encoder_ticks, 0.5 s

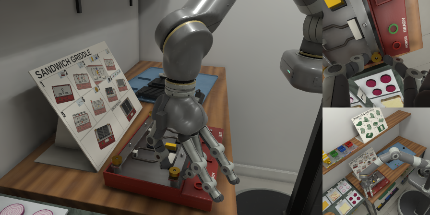R joints -41 53 18 76 -34 63 -110, 468 528 946, 0 1 -100, -91 42 1, 31, tips 0 -28 176, 30 124 157, 0 26 178, -30 119 162. Torso joints 831. Base. Camera 403 980 1301, 20 -89 -42, -97 -23 3
1580,2646,2252,2911,1661,2762,802,31,0,-28,176,30,124,157,0,26,178,-30,119,162,831,0,0,2048

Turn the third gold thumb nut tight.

1648,2672,2367,2907,1539,2791,243,21,0,-22,176,30,124,158,0,22,178,-30,124,156,831,0,0,2048
